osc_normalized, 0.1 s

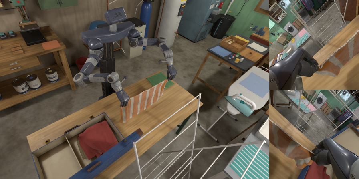R 591 -258 327, 0 0 -100, 99 14 0, 0, tips 12 41 124, 22 49 125, 1 51 126, -13 47 122, -28 49 109. L 593 260 327, 0 0 -100, -99 14 0, 0, tips 15 -39 124, 22 -53 126, 5 -49 126, -13 -47 122, -27 -49 109. Base. Camera 1129 -682 1235, -49 47 -73, 62 78 9

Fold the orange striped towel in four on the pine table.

[0.000, 0.000, 0.000, 0.000, 0.000, 0.000, 1.00, 0.000, 0.000, 0.000, 0.000, 0.000, 0.000, 0.000, 0.000, 0.000, 0.000, 0.000, 0.000, 0.000, 0.000, 0.000, 0.000, 0.000, 0.000, 0.000, 0.000, 0.000, 1.00, 0.000, 0.000, 0.000, 0.000, 0.000, 0.000, 0.000, 0.000, 0.000, 0.000, 0.000, 0.000, 0.000, 0.000, 0.000, 0.000, 0.000, 0.000]
